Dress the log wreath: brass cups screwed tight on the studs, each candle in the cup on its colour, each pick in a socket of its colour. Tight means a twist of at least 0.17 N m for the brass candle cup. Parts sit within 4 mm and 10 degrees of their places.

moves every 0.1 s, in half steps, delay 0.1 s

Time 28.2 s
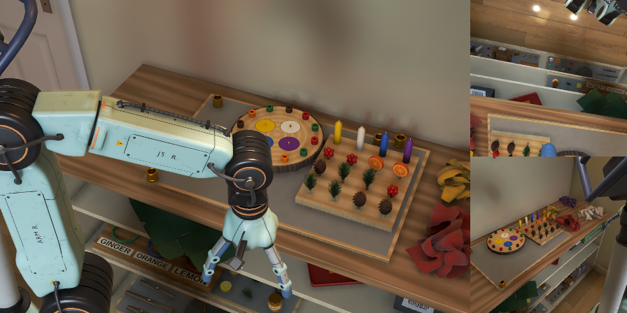C543 R497727426499600500430500571142t500418647i571541647m429541647e415639424

hold
B504499503
B513495511
B525490522
B537485532
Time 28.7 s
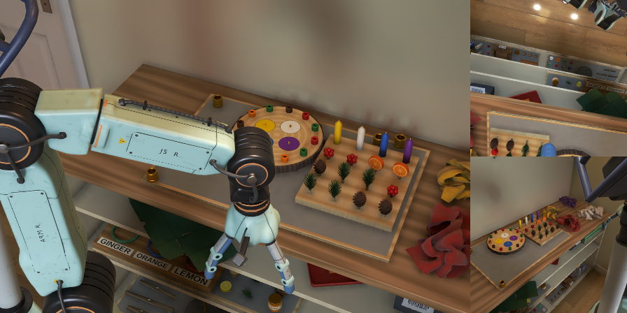C543 R498727428500600500429500570142t500418647i571541647m429541647e417639425

B547482540
B554480545
B557480548
B558480549
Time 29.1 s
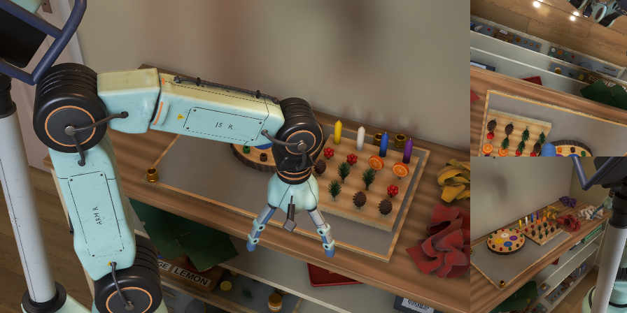C543 R517727445500600500421500562142t500418647i571541647m429541647e435639433

B554481546
B549482541
B539485533
B528489525
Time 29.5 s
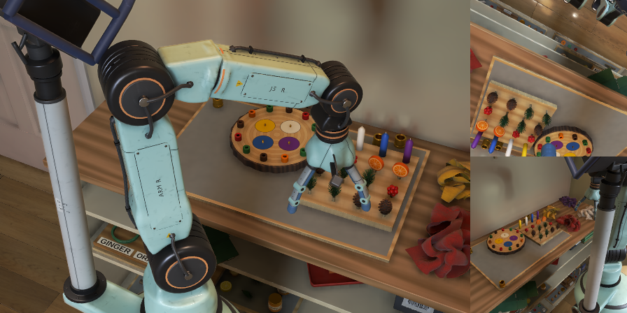C543 R537727473499600499413500549142t500418647i571541647m429541647e456639446

B516494514
B507499504
B510501500
B519500500
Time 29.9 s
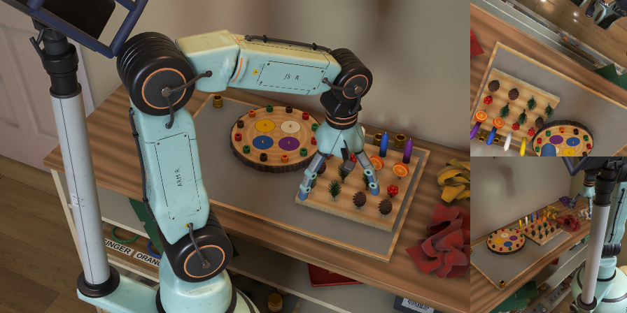C543 R541727480499600499411500546142t500418647i571541647m429541647e463639451

B522499500
B514500500
hold
hold
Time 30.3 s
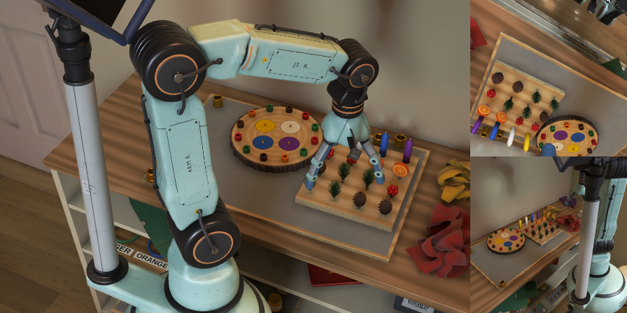C543 R545728488499600499411500546142t500418647i571541647m429541647e466639458

hold
hold
hold
hold
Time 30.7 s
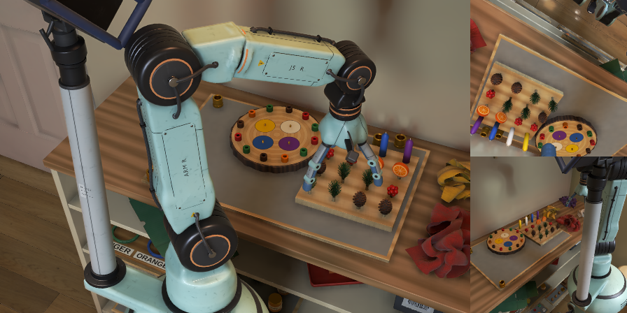C543 R544727486499600499411500546142t500418647i571541647m429541647e466639457

hold
hold
hold
R484508514500492500500t500504500i496498500m504498500
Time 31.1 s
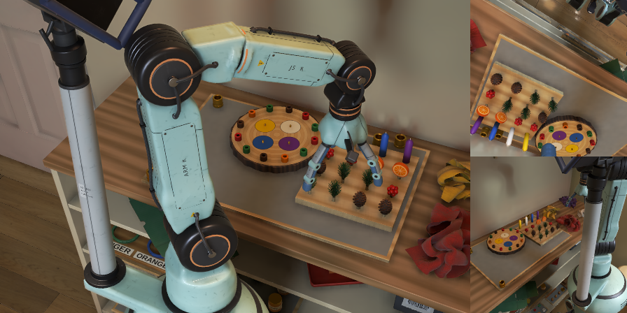C543 R544727486499600499411500546142t500418647i571541647m429541647e466639457

R463518527500482500500t500512500i490494500m510494500
R443528540500472500500i490494500m510494500
R431534550500464500500t500510499i491495499m509495499
R424536557502458500500t500506500i491495500m509495500
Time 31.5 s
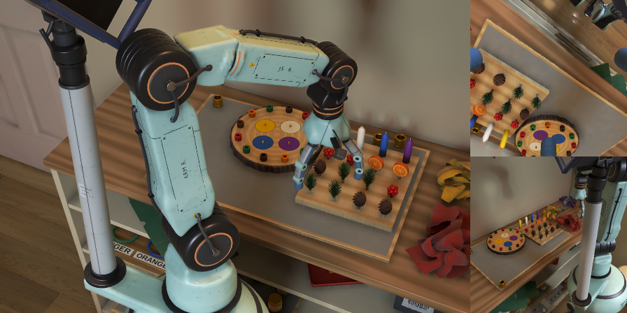C543 R537731491500600499406500534127t500428647i562536647m438536647e464639454

R422538558502454500500t500505500i490495500m510495500
R422538556502452502500t500505500i490494500m510494500
R422538558502450502500t500507500i490494500m510494500
R422538558502450502500t500508500i490494500m510494500
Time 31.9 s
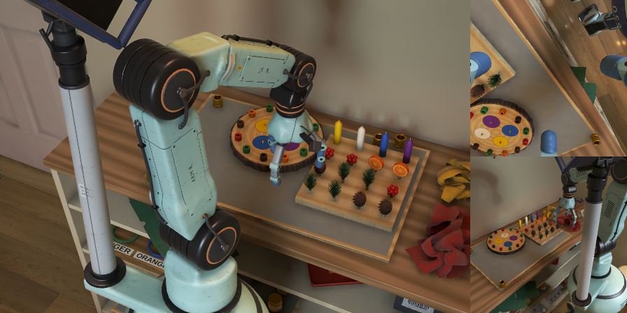C543 R518740505500600499400500496102t500437647i549529647m451529647e465639448

R420538558502450502500t500508500i490494500m510494500
R422538558502450502500t500508500i490494500m510494500
R420540558502450502500t500508500i490494500m510494500
R422540558502452500500t500509500i489494500m511494500
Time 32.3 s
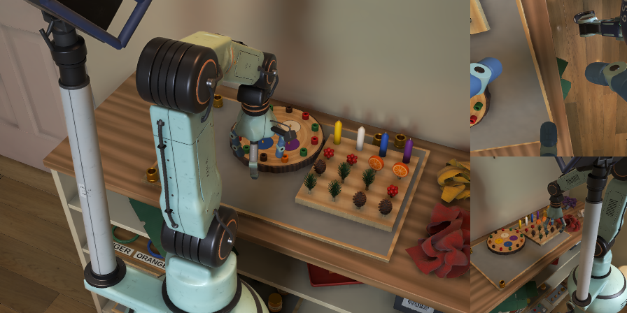C543 R501749518500600499409500458077t500447647i538522647m462522647e473639449

R422538558502454502500t500511500i491495500m509495500
R422538558502456502500t500512500i495497500m505497500
R420540558502456502500t500512500i497498500m503498500
R422540558502460502500t500503500i495497499m505497499
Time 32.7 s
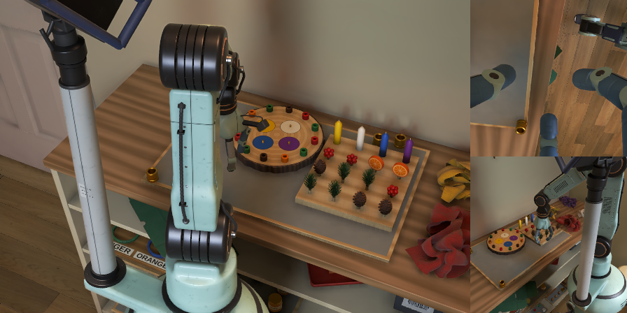C543 R484757530501600499429500430054t500460647i528516647m472516647e478639462

R422540558502462502500t500513496i482489493m518489493
R422538558502464502500t500505499i495497499m505497499
R420540558502464502500t500515496i487493494m513493494
R422540558502466502500t500498502i510506503m490506503
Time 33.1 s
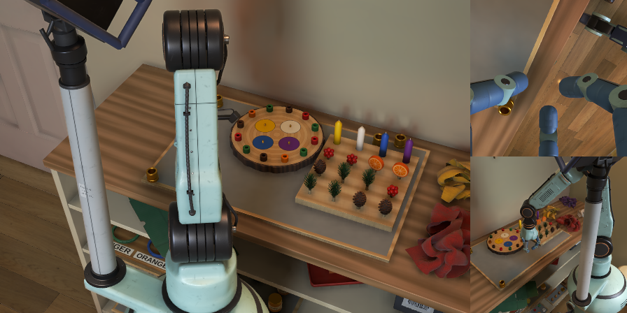C543 R467766543501600499452500412031t500471645i518510644m482510644e477642479

R422542558502470502500
R424544559502472500500
R424546559502474500500
R424550557500476502500
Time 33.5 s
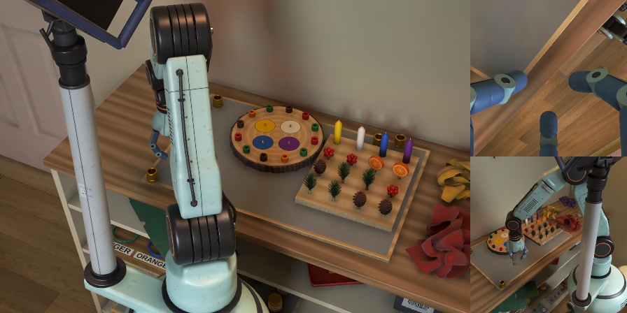C543 R450775555501600500473500404045t500469647i526515646m474515646e470649495

R428554555500478502500
R435558550502480502500
R442562543502484502500
R461556528502490500500
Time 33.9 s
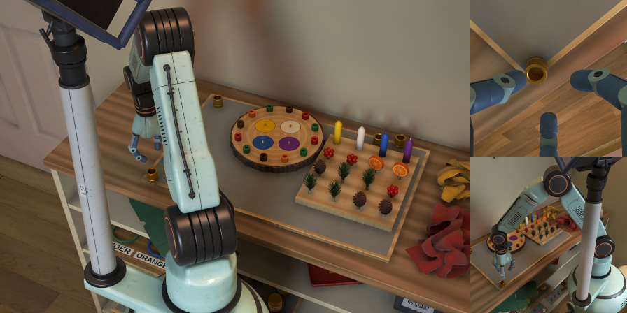C543 R436785565500600499488499401046t500469647i527515646m473515646e460660510

R483544516502496500500
R497524506
R500508502
hold
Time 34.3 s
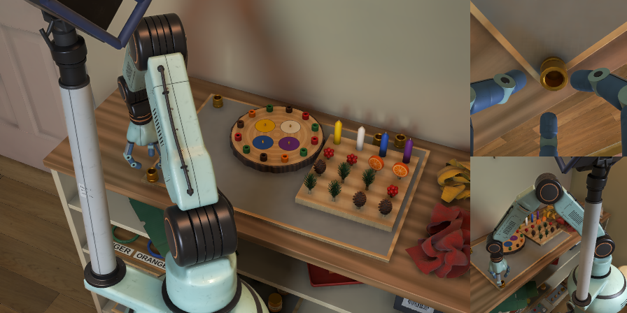C543 R431794569500600500493500400046t500469647i527515646m473515646e456667517

hold
R503516496
R503530492
R503536494
R501536496
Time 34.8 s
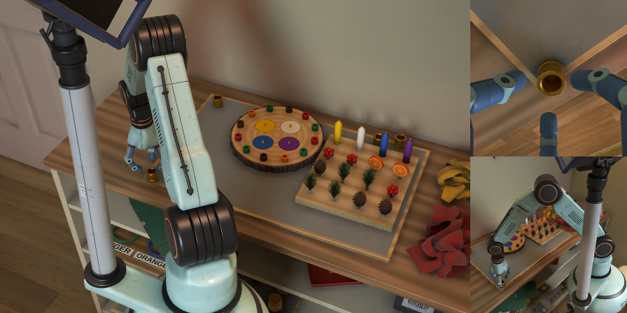C543 R431797569500600500493500400046t500469647i527515646m473515646e455668519

R500534498
R500528500
R500516500
hold
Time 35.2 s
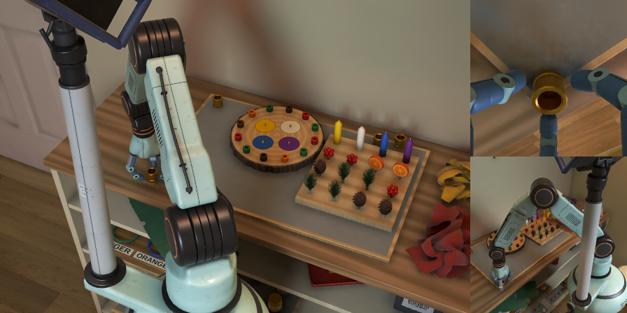C543 R431805568500600500492500400046t500469647i527515646m473515646e454672522

hold
Rt500505500i496498500m504498500
hold
Rt500505500i496498500m504498500
Rt500505500i496498500m504498500
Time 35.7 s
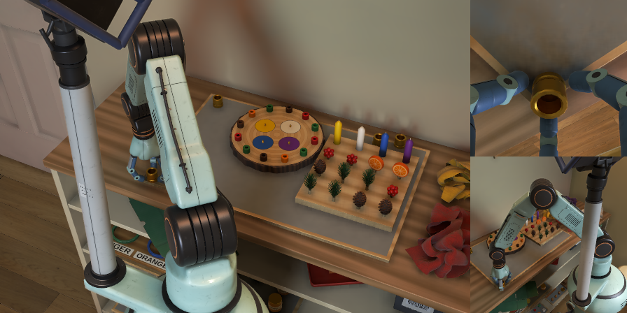C543 R431806568500600500492500400040t500472647i524514646m476514646e454672522

Rt500505500i496498500m504498500
Rt500505500i496498500m504498500
Rt500505500i496498500m504498500
Rt500501500i499499500m504498500
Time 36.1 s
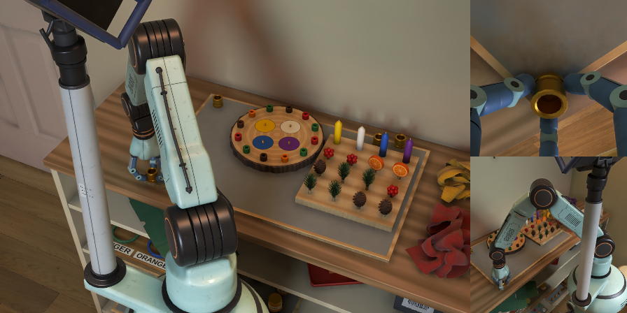C543 R431806568500600500492500400031t500477647i521512646m479512646e454672522

Rt500501500m500499500
Rt500506497i493496497m506496497
Rt500511495i488493494m511493494
Rt500510496i489493495m510494495
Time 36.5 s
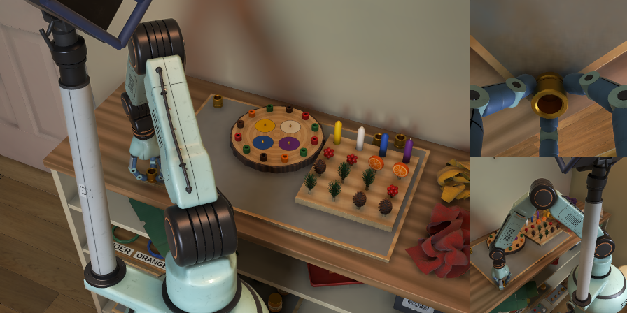C543 R431806568500600500492500400028t500479647i520512647m481511647e454672522

Rt500508497
hold
hold
hold
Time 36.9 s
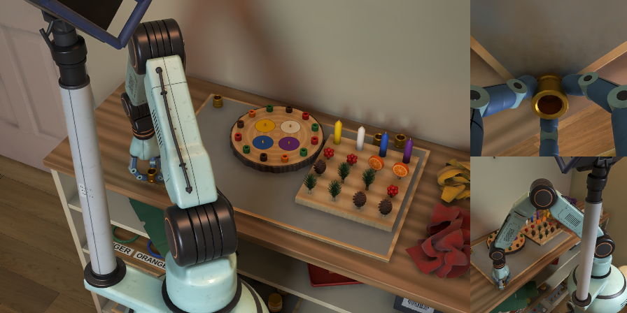C543 R431806568500600500492500400026t500480646i519511646m482511646e454673522

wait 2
R500496500
R504480501
R514462504
R540454516500506500500
R564456528500512500500t500509496i489494495m510494495
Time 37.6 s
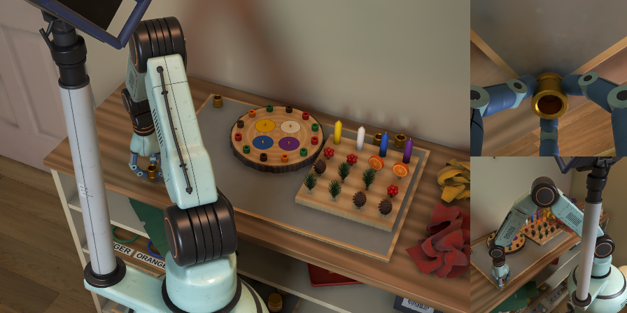C543 R432801569500600500493500400026t500480646i519511646m482511646e455670520

R585466538500516500500t500510495i487493494m511493494
R594478543500518500500t500511495i486492493m513492494
R598486544500516500500t500511495i485492493m513491493
R598488544500516500500
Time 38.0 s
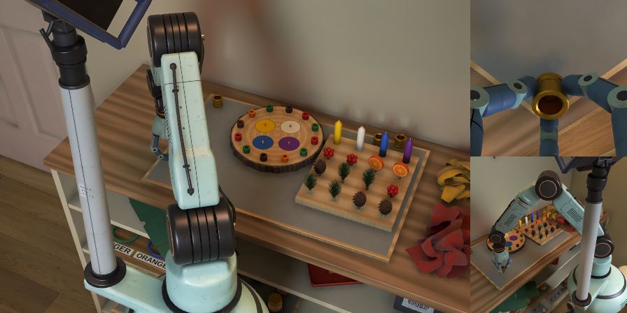C543 R449794576500600500481500402026t500480646i519511646m482511646e465667520

R598490544500514498500
R598492544500514498500
R599492542500514498500
R598490544500512500500
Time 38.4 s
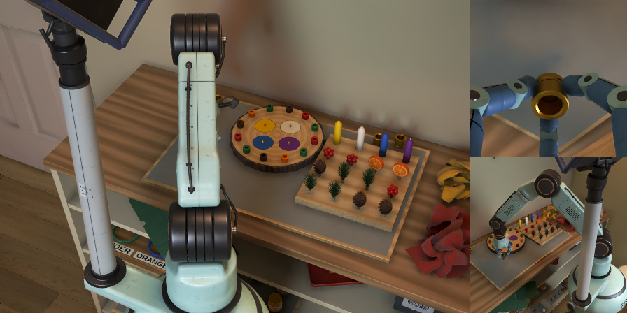C543 R469792585500600500472500404025t500480646i518511646m482511646e476670523

R598492544500510500500
R600492544500510498500
R601492542500510498500
R598490544500510498500
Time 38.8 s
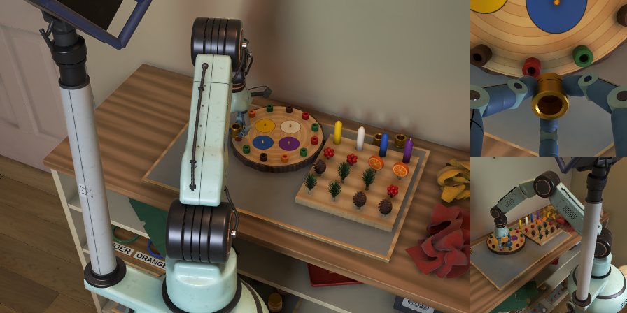C543 R493790595499600499462499407025t500480646i518511646m482511646e486675526

R598490544502510498500
R598494544502508500500
R596500544500508500500
R591506541500508498500
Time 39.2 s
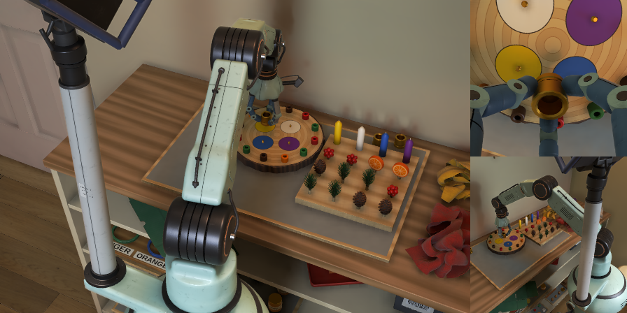C543 R515788605499600500456500410025t500480646i518511646m482510646e496685531

R566518529500506498500
R538524516m514493493
R515516506502502498500
R504506503
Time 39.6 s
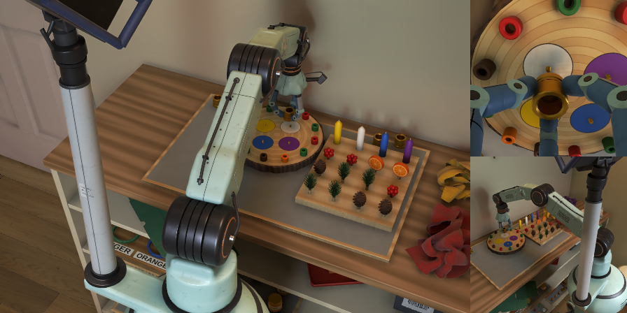C543 R529791611499600499452499412025t500480646i518511646m482511646e503698535

R500500500
hold
R500500500
R500506500
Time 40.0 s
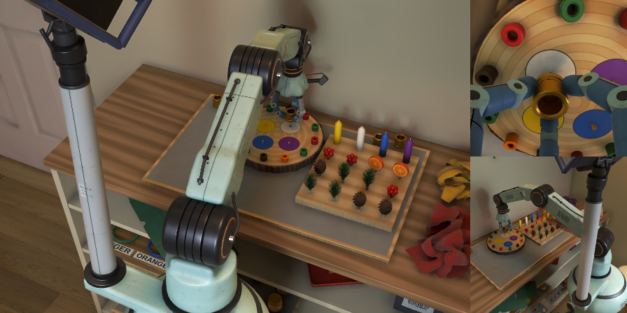C543 R530792612500600500451500413025t500480646i518511646m482511646e503698535

R500512498
R500514498
R500516500
R500516500
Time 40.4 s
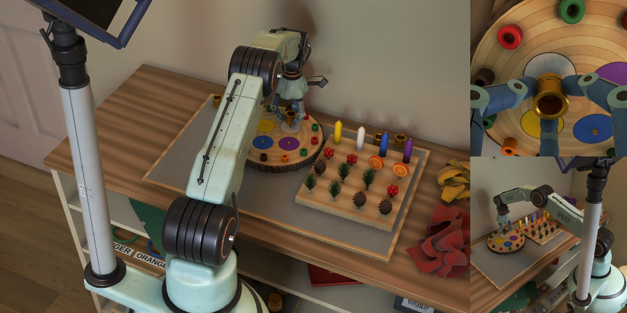C543 R530795612500600500451500413025t500480646i518511646m482511646e503699536

R500514500
R500514500
R500514500
hold
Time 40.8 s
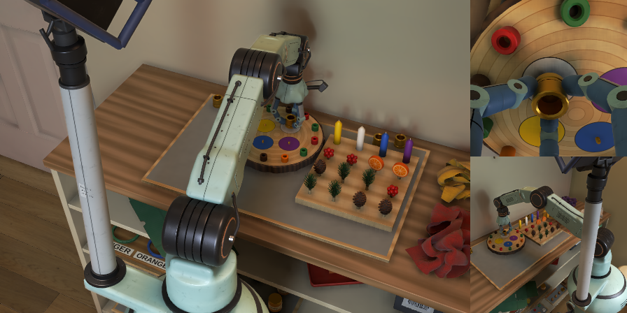C543 R530798612500600500451500413025t500480646i518511646m482511646e504701536

hold
R500502500500528500500
R500502498500560502500
R500502498500584502500t500510496i486492493m512491494
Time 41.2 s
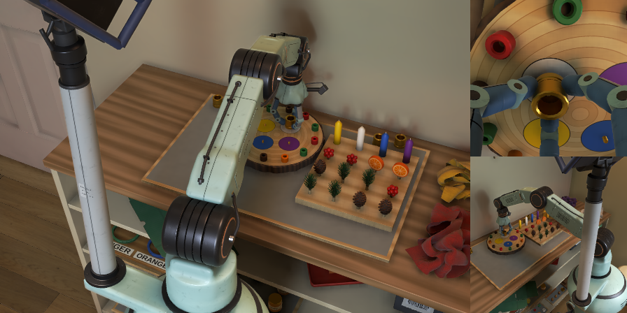C543 R530799612500600500439500421025t500480646i519511646m483511646e504702536

R500502498500600500500
R500502498500608500500
R500502500500610502500
R500502500500612502500
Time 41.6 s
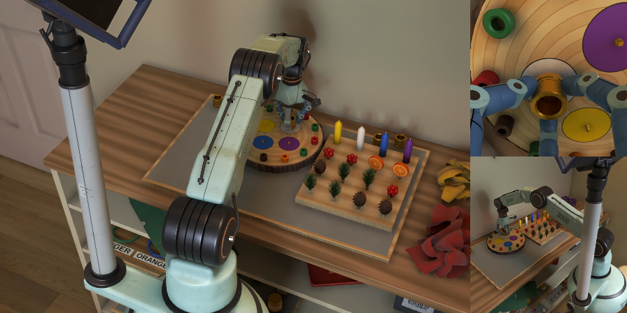C543 R530799611500600500401500485025t500480646i518511646m482510646e504701536

R500500500500610502500
R500500500500610502500
R500502500500610500500
R498502500500610500500
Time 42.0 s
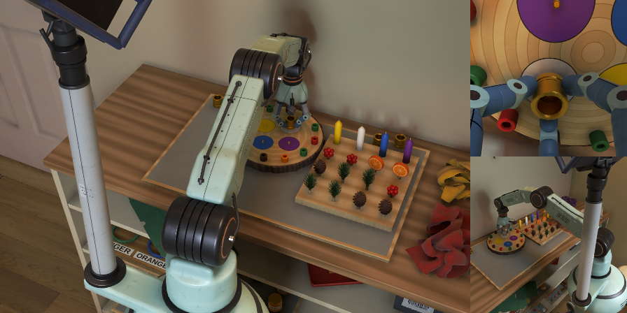C543 R530799611500600500422500563025t500480646i518511646m482511646e504701536

R498500500500610502500
R500500500500610502500
R500502500500610502500
R498500502500608500500
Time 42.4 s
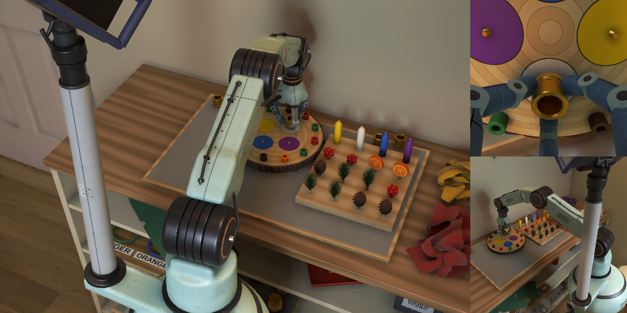C543 R530799611500600500485500599025t500480646i518511646m482510646e504701536

R500500502500612500500
R500500502502610502500
R500500502502608502500
R500500502500610500500
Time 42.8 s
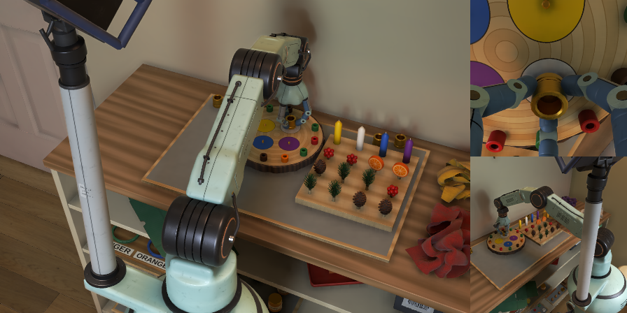C543 R530799611500600500571500571025t500480646i518511646m482510646e504701536

R500500502500610500500i487493494m513493494
R500500502500610500500
R500500502500610500500
R500500502500610500500
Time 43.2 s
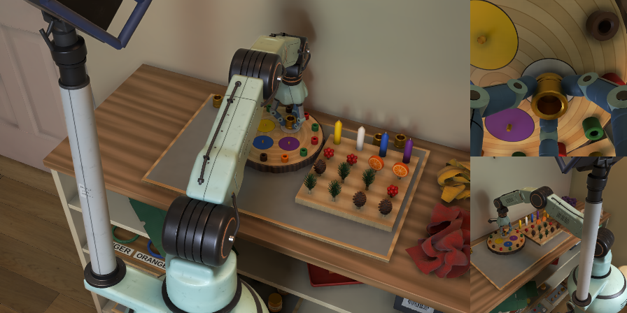C543 R530799611500600500600500495025t500480646i518511646m482511646e504702536

R502500502502610502500
R502500502502610500500
R502500500500610500500
R502500500500610500500
